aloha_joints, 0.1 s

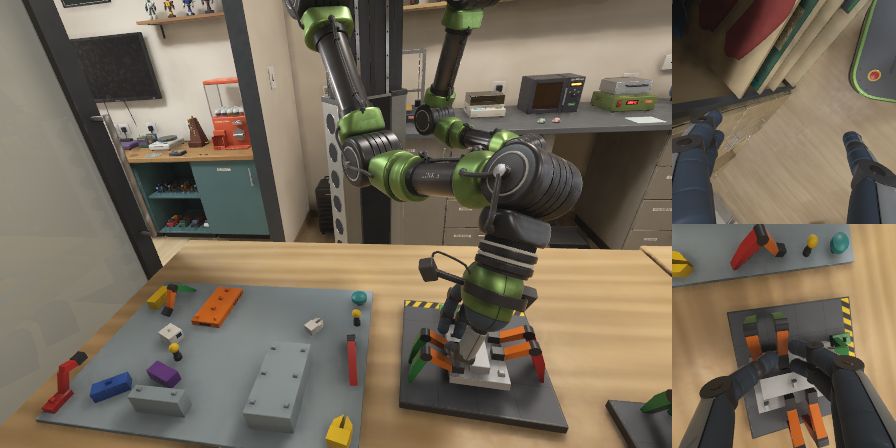R joints 1 27 79 -28 -92 -150, 606 -292 935, -32 -7 -94, -72 66 20, 11, tips 0 -15 145, 12 13 146, -12 13 146. L joints 0 -25 117 0 -107 0, 330 221 798, 42 0 -91, -91 0 -42, 126, tips 0 75 145, 12 -74 147, -12 -74 147. Torso joints 672. Base. Camera 841 -559 1312, -80 35 -48, 44 89 -8
[0.001, -0.435, 2.036, 0.001, -1.866, 0.001, 1.00, 0.000, 0.075, 0.145, 0.012, -0.074, 0.147, -0.012, -0.074, 0.147, 0.017, 0.478, 1.385, -0.492, -1.599, -2.618, 0.09, 0.000, -0.015, 0.145, 0.012, 0.013, 0.146, -0.012, 0.013, 0.146, 0.672, 0.000, 0.000, 0.000]

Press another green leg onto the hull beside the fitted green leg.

[0.001, -0.437, 2.038, 0.001, -1.865, 0.001, 1.00, 0.000, 0.075, 0.145, 0.012, -0.074, 0.147, -0.012, -0.074, 0.147, -0.003, 0.556, 1.244, -0.552, -1.657, -2.645, 0.04, 0.000, -0.011, 0.145, 0.012, 0.009, 0.146, -0.012, 0.009, 0.146, 0.672, 0.000, 0.000, 0.000]
